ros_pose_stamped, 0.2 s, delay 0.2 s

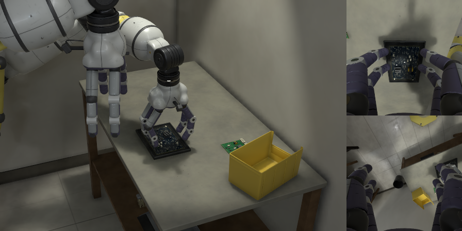R 748 -215 427, 0 0 -100, -17 98 0, 202, tips 29 -117 235, 29 116 235, -29 116 235, -29 -116 235. L 839 215 66, -1 1 -100, -84 -54 0, 101, tips 29 63 235, 29 -63 235, -29 -63 235, -29 63 235. Camera 1128 -1349 1111, -14 84 -52, 98 17 1
right_pose: {position: {x: 0.7484, y: -0.2154, z: 0.4267}, orientation: {x: -0.087, y: 0.996, z: 0.001, w: 0.001}}
right_gripper: {position: 0.2017}
right_thumb: {thumb_x: 0.0295, thumb_y: -0.1166, thumb_z: 0.2347}
right_index: {index_x: 0.0295, index_y: 0.1164, index_z: 0.2347}
right_middle: {middle_x: -0.0295, middle_y: 0.1164, middle_z: 0.2347}
right_ring: {ring_x: -0.0295, ring_y: -0.1164, ring_z: 0.2347}
left_pose: {position: {x: 0.8394, y: 0.2155, z: 0.0659}, orientation: {x: -0.879, y: 0.478, z: 0.007, w: 0.003}}
left_gripper: {position: 0.1005}
left_thumb: {thumb_x: 0.0295, thumb_y: 0.0633, thumb_z: 0.2350}
left_index: {index_x: 0.0295, index_y: -0.0628, index_z: 0.2347}
left_middle: {middle_x: -0.0295, middle_y: -0.0628, middle_z: 0.2347}
left_ring: {ring_x: -0.0295, ring_y: 0.0628, ring_z: 0.2347}

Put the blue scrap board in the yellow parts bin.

right_pose: {position: {x: 0.7485, y: -0.2153, z: 0.4265}, orientation: {x: -0.087, y: 0.996, z: 0.001, w: 0.000}}
left_pose: {position: {x: 0.8404, y: 0.2160, z: 0.0559}, orientation: {x: -0.879, y: 0.476, z: 0.003, w: 0.002}}
left_gripper: {position: 0.1021}
left_thumb: {thumb_x: 0.0295, thumb_y: 0.0633, thumb_z: 0.2351}
left_index: {index_x: 0.0295, index_y: -0.0639, index_z: 0.2348}
left_middle: {middle_x: -0.0295, middle_y: -0.0638, middle_z: 0.2348}
left_ring: {ring_x: -0.0295, ring_y: 0.0639, ring_z: 0.2347}
